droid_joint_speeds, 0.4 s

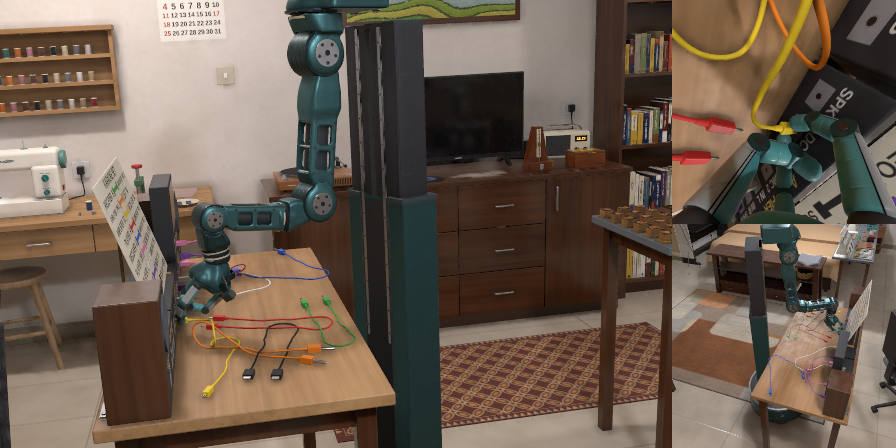R joints 2 -1 99 1 -103 25, 421 -69 39, 51 -26 -82, 74 -37 57, 24, tips 0 29 105, 14 8 148, -12 7 146. Torso joints 767. Base. Camera 1009 1494 628, -53 -82 -23, -83 55 -5

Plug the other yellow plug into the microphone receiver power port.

[0.00, 0.01, -0.01, 0.00, 0.00, 0.00, 0.74, 0.000, 0.000, 0.003, 0.002, 0.001, 0.009, -0.005, 0.004, 0.012, 0.000, -0.001, 0.000, 0.002]
